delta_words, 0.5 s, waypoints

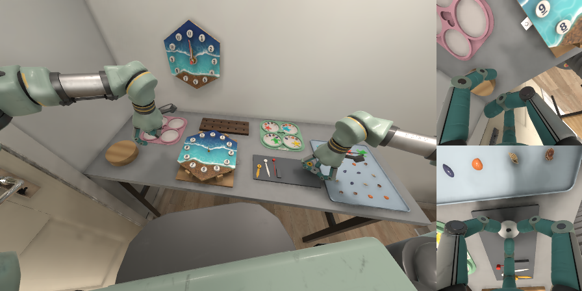R 395 521 312, 0 100 0, -70 0 -71, 29, tips 0 -23 133, 19 11 133, -19 11 133. L -249 408 384, -18 98 7, 91 19 -36, 46, tips 0 -28 102, 28 -16 147, -28 -16 147. Base. Camera 559, 0 76 65, 100 0 0

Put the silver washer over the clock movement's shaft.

R left 90 up 60 away 20 tipaway 0 close 15t500503499i495498497m504497497 L left 1 tipaway 0 open 1t500500499i500500500m500499500 B500500500
